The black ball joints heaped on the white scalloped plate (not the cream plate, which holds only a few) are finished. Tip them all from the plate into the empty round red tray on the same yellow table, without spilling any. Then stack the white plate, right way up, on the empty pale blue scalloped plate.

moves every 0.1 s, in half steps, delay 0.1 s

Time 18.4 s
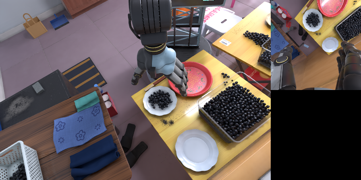C557 R498630332500600500598500478152t500408676i530590678m500590678r470590678e503503432

hold
R498502502500506500500t500503500i500497500m500497500r500497500
R496506506500518502500t500507500i500493500m500493500r500493500
R494512510502528504500t500510500i500490500m500490500r500490500
R492514514502536506500t500510499i500490499m500490499r500490499
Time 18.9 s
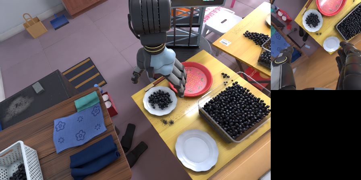C557 R497631333499600501594502466145t500414677i530583679m500583679r470583679e504503432

R490516514502540506500t500509499i500490499m500490499r500490499
R490514516502542506500t500508500i500490500m500490500r500490500
R490516516504544504500t500507500i500489500m500489500r500489500
R490516516504544504500t500507500i500489500m500489500r500489500
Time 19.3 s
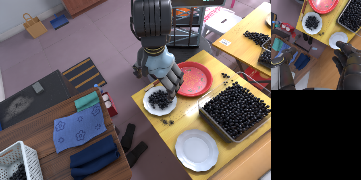C557 R495635336495600504578506438123t500424676i530570678m500570678r470570678e508502430

R488516514504544506500t500507500i500488500m500488500r500488500
R490516514506544506500t500507499i500489500m500489500r500489500
R490516514506544504500t500508499i500489500m500489500r500489500
R488516516506544502500t500509499i500489500m500489500r500489500
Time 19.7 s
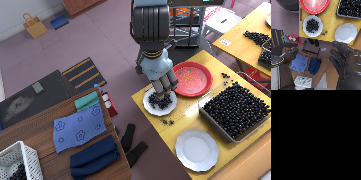C557 R492638340494599509553511416101t500432676i530556678m500556678r470556678e511503427

R488516516506542502500t500510500i500488500m500488500r500488500
R488516516506542504500t500510500i500488500m500488500r500488500
R488516514506544502500t500511500i500488500m500488500r500488500
R488516514506544502500t500510500i500488500m500488500r500488500
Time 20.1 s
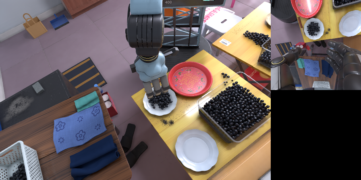C557 R490641343496599515526515405080t500442676i530544678m500544678r470544678e512505425

R488518514506544500500t500510500i500488500m500488500r500488500
R488518516506544500500t500511500i500488500m500488500r500488500
R486520516508544500500t500512500i500488500m500488500r500488500
R488524514508542500500t500512500i500495500m500495500r500495500
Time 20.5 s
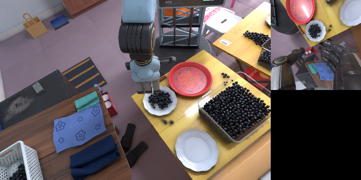C557 R487645346501598520493520402054t500453676i530530678m500530678r470530678e511507422

R488530514510542498500t500512500i500495500m500495500r500495500
R488534516510542496500t500512500
R486538516510542496500t500512500
R486538516510542494500t500503500i500498500m500498500r500498500
